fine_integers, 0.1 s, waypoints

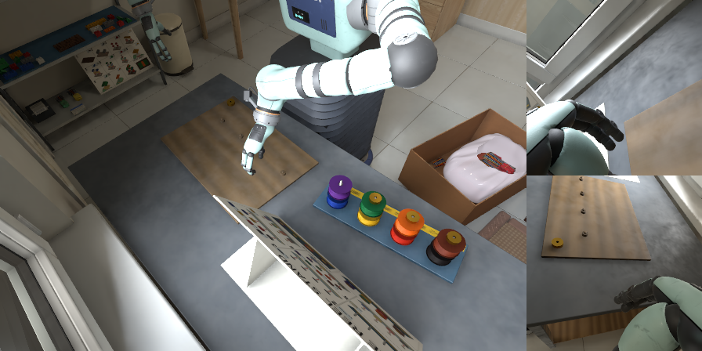R 423 -367 901, -45 -3 -89, 64 69 -34, 81, tips 13 -10 103, 18 89 104, 3 90 105. L 546 188 848, 0 0 -100, -95 -31 0, 39, tips 12 -14 105, 20 -65 105, 5 -65 105. Base. Camera 873 617 1500, -38 -47 -80, -72 70 -7
42302,-36686,90100,-10584,-24941,2890,8060,1260,-1038,10329,1780,8903,10426,341,8966,10527,54645,18784,84779,-25389,18473,24,3885,1248,-1378,10486,2002,-6502,10491,535,-6543,10532,0,0,0

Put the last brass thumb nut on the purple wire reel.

42343,-36628,90101,-10587,-24938,2879,8060,1258,-1031,10331,1784,8896,10429,337,8960,10529,52713,9042,83984,-24629,19505,8,3901,1265,-1385,10488,2003,-6507,10488,578,-6495,10519,10,-54,0
